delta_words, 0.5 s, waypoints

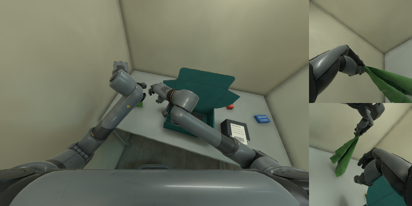R 2 447 363, -25 91 32, -56 -41 72, 35, tips 17 21 123, 26 72 125, 6 72 125, -13 40 67. L -172 368 445, -35 84 42, 8 48 -88, 0, tips 14 -40 124, 24 -52 125, 6 -50 125, -13 -48 121. Base. Head 0 54. Camera 678, 0 81 58, 100 0 0

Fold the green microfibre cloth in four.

R right 0 open 1t500500500i500500500m500500500r500500500 L right 0 open 1t504480493i499512495m500506497r500500500 B500500500
